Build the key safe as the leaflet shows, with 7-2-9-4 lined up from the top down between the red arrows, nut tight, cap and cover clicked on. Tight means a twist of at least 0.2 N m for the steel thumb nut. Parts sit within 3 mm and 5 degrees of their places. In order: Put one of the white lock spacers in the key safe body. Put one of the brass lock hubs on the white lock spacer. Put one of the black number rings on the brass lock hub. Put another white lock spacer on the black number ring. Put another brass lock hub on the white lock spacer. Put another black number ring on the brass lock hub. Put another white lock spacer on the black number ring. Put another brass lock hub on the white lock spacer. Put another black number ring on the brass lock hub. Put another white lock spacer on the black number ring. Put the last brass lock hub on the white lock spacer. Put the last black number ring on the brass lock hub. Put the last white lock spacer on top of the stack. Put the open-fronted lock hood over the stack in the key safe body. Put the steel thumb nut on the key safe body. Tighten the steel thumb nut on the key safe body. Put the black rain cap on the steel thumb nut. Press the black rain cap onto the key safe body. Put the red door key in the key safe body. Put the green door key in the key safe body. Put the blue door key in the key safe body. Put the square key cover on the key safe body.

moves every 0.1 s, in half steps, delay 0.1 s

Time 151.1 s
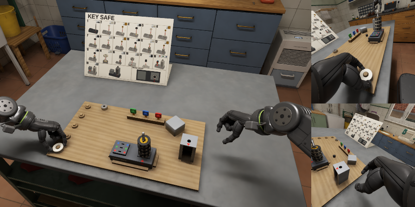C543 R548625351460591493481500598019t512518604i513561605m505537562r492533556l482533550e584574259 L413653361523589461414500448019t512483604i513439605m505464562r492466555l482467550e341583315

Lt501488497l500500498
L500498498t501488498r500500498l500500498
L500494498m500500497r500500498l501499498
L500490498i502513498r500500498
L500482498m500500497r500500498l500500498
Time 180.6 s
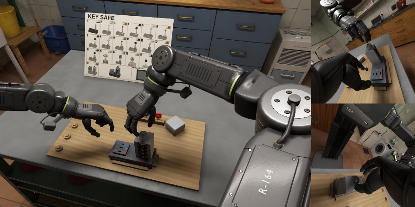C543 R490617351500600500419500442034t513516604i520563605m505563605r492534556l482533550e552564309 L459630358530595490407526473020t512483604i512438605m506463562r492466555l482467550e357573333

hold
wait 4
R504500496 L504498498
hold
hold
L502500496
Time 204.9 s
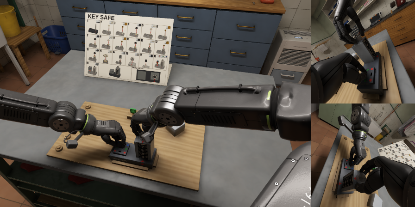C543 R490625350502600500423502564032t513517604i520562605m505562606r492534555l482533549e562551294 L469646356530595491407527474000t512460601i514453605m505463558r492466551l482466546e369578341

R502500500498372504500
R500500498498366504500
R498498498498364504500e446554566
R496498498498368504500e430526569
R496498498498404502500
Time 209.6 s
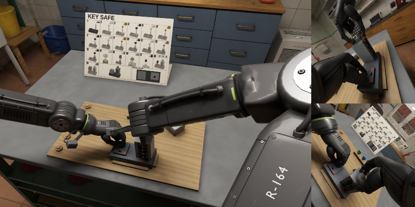C543 R490625350501600499476501597030t513518604i520560605m506561605r492535548l482534543e557546297 L469646356530595491407527474000t512460601i514453605m505463558r492466551l482466546e369578341

R502498502502388502500
R501496506502394504500r500500502l501499502
R501498506502392504500r500500502l501499502
R500498504500386504500l501499502
R500498500500378504500r500500502e500598536
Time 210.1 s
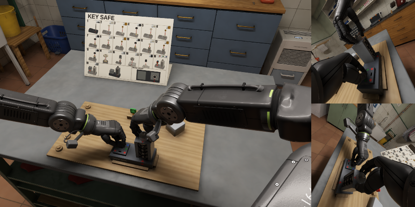C543 R490625351503600500413502549032t513518604i520561605m506562605r492534553l482532548e565560296 L469646356530595491407527474000t512460601i514453605m505463558r492466551l482466546e369578341

R500498498498372504500r500500502l500500501
R498498498498366504500l500500501e448560565
R498498498498368504500e432534569
R496498498498402502500
hold
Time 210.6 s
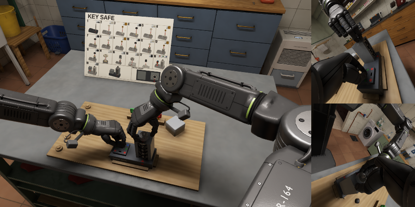C543 R490625351500600501409501460032t513517604i520561605m506562605r492534555l482532550e556571307 L469646356530595491407527474000t512460601i514453605m505463558r492466551l482466546e369578341

hold
hold
hold
Rt500502500i500499500m500497500
R500500500500504500500t500504500i500496500m500495500
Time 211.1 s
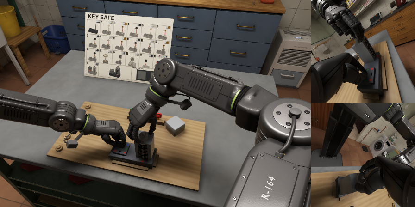C543 R490625351500600500415500447031t513518604i520561605m506562605r492534555l482532550e554571309 L469646356530595491407527474000t512460601i514453605m505463558r492466551l482466546e369578341

R500500500500514500500t500504500m500495500
R502500500500526500500t500504500i500496500m500494499
R502500500500556500500t500503500i500496500m500496499e533488471
R502500500500588500500t500502500i499500500m500498499
R502500498500610500500t501508498i499497499m499495498r500500499l500501499e551458443
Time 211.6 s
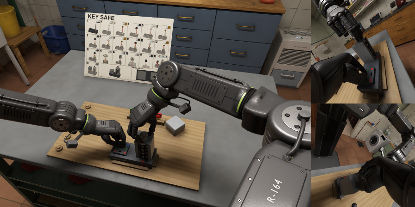C543 R490625351501600500404501472023t513522604i520557605m506557605r492534555l482532550e559569305 L469646356530595491407527474000t512460601i514453605m505463558r492466551l482466546e369578341

R502500498500618502500t501514496i499494498m499492497r500500497l501500498
R500500498500620502500t502516495i499492498m499491497e521418450
R500498498502620504500i499491498m500490497l501500498
R500498498502610504500r500500498l501500498e463374475
R500498496500598504500r500500498e462404486
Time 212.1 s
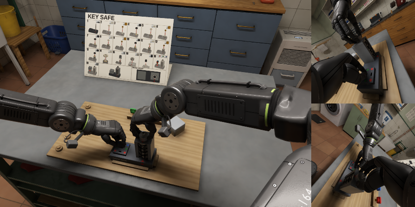C543 R490625351502600501416501554020t513524604i521556605m505556605r492534552l483533547e561551295 L469646356530595491407527474000t512460601i514453605m505463558r492466551l482466546e369578341

R499500494498592502500r500500498l500500498e484470500
R500500496498602502500r500500498l500500498
R500498500502612500500
R500498500504620500500m500489496r500500498l500501498
R500498500504622500500e441502554
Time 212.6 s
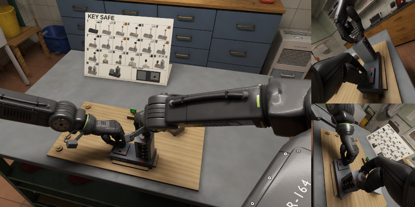C543 R490625350501600499475501597020t513524604i521556605m506556605r492534549l482533544e557548298 L469646356530595491407527474000t512460601i514453605m505463558r492466551l482466546e369578341

R500498500502624500500e415482559
R498500500500624500500e381448554
R498500500500624498500r500501499l500501499e358430544
R500498498500612498500e373446533
R500498498500576498500
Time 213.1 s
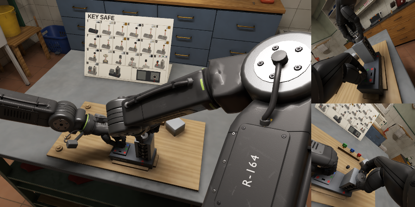C543 R490625351499600500558500581020t512523604i521555605m506555605r492534548l482534543e535539308 L469646356530595491407527474000t512460601i514452605m505463558r492466551l482466546e369578341

hold
Rm499491497r499501499
R502498498500504498500
hold
hold
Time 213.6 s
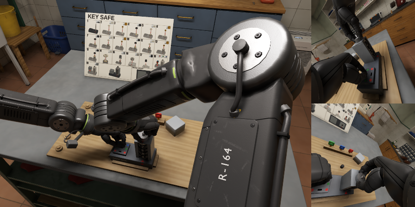C543 R490625351500600500571499570020t513523604i521555605m505555605r491535547l482535543e530539309 L469646356530595491407527474000t512460601i514452605m505463558r492466551l482466546e369578341

R500500498500498500500t502514496i498493498m500492497r500501500
R500500498500494500500t501506499i499497499m500497499
R502500498500480500500t500499500i500501500m500501500r500499500
R502498498500460500500t500499500r500499500
R502498500500426500500t500498500i500501500m500501500e556496472
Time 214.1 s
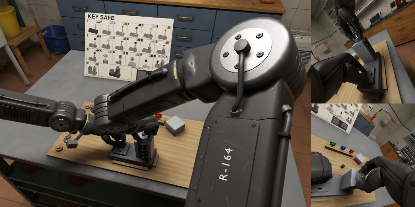C543 R490625350501600500564499577023t513522604i520557605m505557605r491535547l482535543e532539308 L469646356530595491407527474000t512460601i514452605m505463558r492466551l482466546e369578341

R502500500500396502500t499498500i500502500m500502500
R502500498500376500500t499496500i500504500m500504500
R502500496500366500500e623548448
R502498498500364500500m500503500r500500501l500500501e623568448
R504500498500366502500t500499500r500499503l500499504e598560452
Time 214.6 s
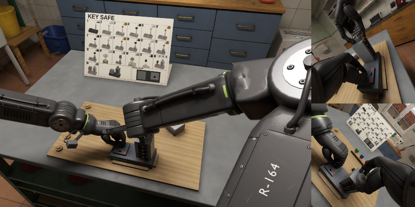C543 R490625350501600499484501599031t512518604i520561605m505561606r491535547l482535543e553544299 L469646356530595491407527474000t512460601i514452605m505463558r492466551l482466546e369578341

R504500500500376502500r500499506l500499503
R502498502502390504500l501499505e540532478
R501498506502396504500e546576494
R501498506502392504500r500500502
R502498502500380504500r500500502
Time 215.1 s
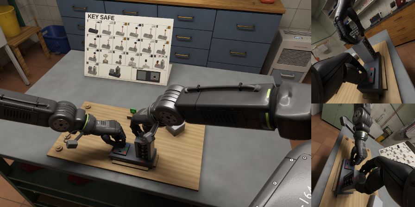C543 R490625351502600500417502555032t512517604i520561605m505561605r491534553l482533548e564556295 L469646356530595491407527474000t512460601i514453605m505463558r492466551l482466546e369578341

R502498500498372504500l500500501
R500498498498366504500
R498500498498364504500r500500501l500500501e442552568
R496500498498374502500e428522569
R496498498498412502500
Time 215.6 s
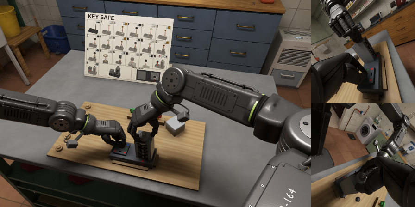C543 R491625351501600501406501465032t512517604i520561605m505561605r492534555l482533550e558572305 L469646356530595491407527474000t512460601i514453605m505463558r492466551l482466546e369578341

R496498498498454500500
R500498498498484500500
hold
hold
Rm500499500
Rt500504500i499495500m500495500
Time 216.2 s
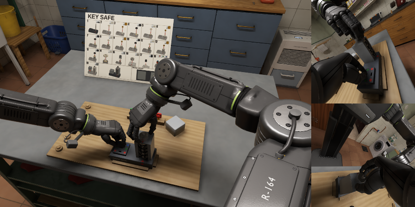C543 R490625351500600500415500447032t512517604i520561605m505561605r492534555l482533550e554572309 L469646356530595491407527474000t512460601i514453605m505463558r492466551l482466546e369578341

R500502498500504500500
R500502498500514500500t500504500m500494500
R500500498500526500500t500503500i500496500m500498499e515490486
R502500500500556500500t500503500i500501500m500500499
R502500500500588500500i500499500m500497499
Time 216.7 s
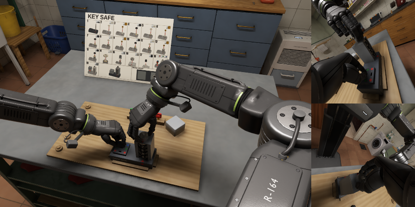C543 R490625351500600500409500459023t512521604i520556605m505557605r492534555l482533550e557571307 L469646356530595491407527474000t512460601i514453605m505463558r492466551l482466546e369578341

R502500500500610500500t501509498i499496499m500493498r500500498l500500499e553462443
R500498498500618500500t502515496i499491498m500490497l500500498
R500498498500622502500t502515495i499491497r500500497e521416450
R500498498502620502500t502515495i499490497m499489496l501500498
R500498498502610504500r500500498l501501498e467378473
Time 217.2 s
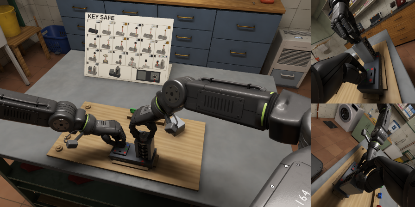C543 R490625351502600500405502532020t513524604i520556605m505556605r492534553l482533548e564562298 L469646356530595491407527474000t512460601i514453605m505463558r492466551l482466546e369578341

R500498496500598504500r500500498e467410487
R500498496500592502500m500491497r500500498l500500498e488476499
R500498498500600502500r500500498l500500498
R500498500502612500500
R500498500502620502500r500501498l500500498
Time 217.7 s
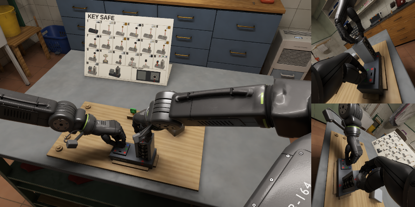C543 R490625350501600499459501591019t513524604i521556605m505556605r492534550l482534545e559549296 L469646356530595491407527474000t512460601i514453605m505463558r492466551l482466546e369578341

R500498500502624500500e441498554
R500498500502624500500e415478559
R498498498502622498500r500501498l500501499e381444554
R500498498500622498500e360428544
R500498498500610498500e364434531
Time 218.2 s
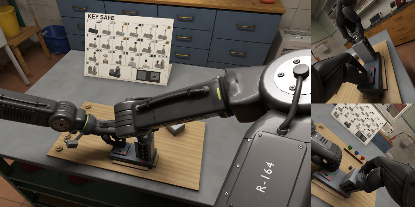C543 R490625351499600500544501590020t513523604i520555605m505555605r492535547l482535543e541543307 L469646356530595491407527474000t512460601i514453605m505463558r492466551l482466546e369578341

R500498498500576498500
R500498498500540498500
R502498498
hold
hold
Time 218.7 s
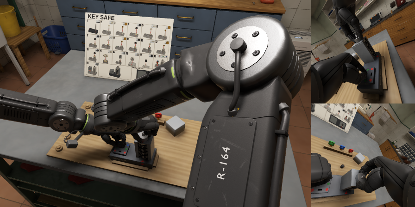C543 R490625351500600500571500570020t513523604i520555605m505555605r492535547l482535543e530538309 L469646356530595491407527474000t512460601i514452605m505463558r492466551l482466546e369578341

R502498498500498500500t501511497i499495499m500494498r500501500
R502498498500494500500t500502500i500499500m500499500r500501500
R502498498500480500500t500499500i500501500m500501500r500499500
R502498498500458500500t500499500i500501500m500501500r500499500e525492484
R500500498500422500500t500498500i500502500m500502500
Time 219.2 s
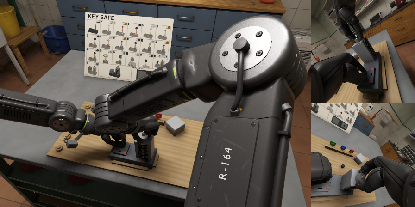C543 R490625351500600500564500577023t513521604i521557605m505557606r492535547l482535543e532538308 L469646356530595491407527474000t512460601i514452605m505463558r492466551l482466546e369578341

R500500498500388500500t500498500i500502500m500503500
R500500498500366500500t500495500i500505500m500506500r500500501l500500501e622534450
R502498498500358502500m500506499l501498502e635558444
R504498498502360502500r500499505l500498504e623568446
R506500497500366502500i499501500m500501500r500499504l500499503e584544454
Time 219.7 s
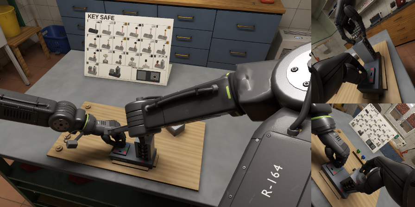C543 R490625350501600499479502598034t513517604i521562605m505563605r492535549l482533545e554544298 L469646356530595491407527474000t512460601i514453605m505463558r492466551l482466546e369578341

R504500500502378502500l500500502e549528469
R500498504502390504500r500500502l500501503e547554483
R499498506502400504500e550600499
R500498504500396504500r500500502
R504500500500382502500l500500501
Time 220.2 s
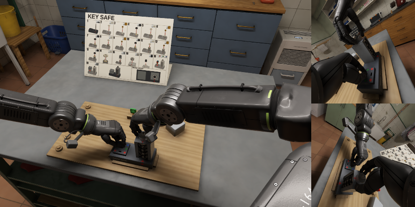C543 R490625351502600500419502558034t513516604i520562605m505563605r492534553l482534549e562553295 L469646356530595491407527474000t512460601i514453605m505463558r492466551l482466546e369578341

R502500500498368504500r500500502
R500500498498358504500l501499501e458578562
R498498498498380504500e450546559
R496498498498424504500 Le502510502
R496498498498466502500
